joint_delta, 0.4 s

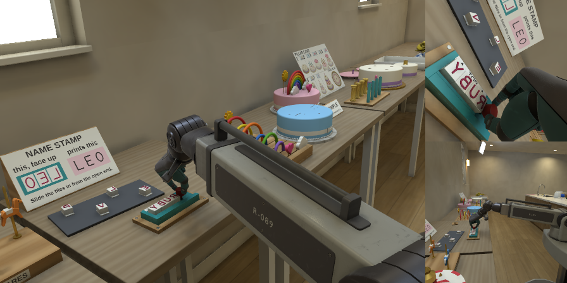R joints 13 96 36 -7 -53 -26, 668 -168 913, 5 -40 -92, 99 12 0, 0, tips 16 34 121, 15 65 123, 7 32 70, -8 29 64, -17 31 57. Torso joints 548. Base. Camera -41 364 1358, 69 -64 -34, -70 -71 -6

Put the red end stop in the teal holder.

R500492499499507502500t504526488i505472490m500500500r500500499l501500501 B500500500
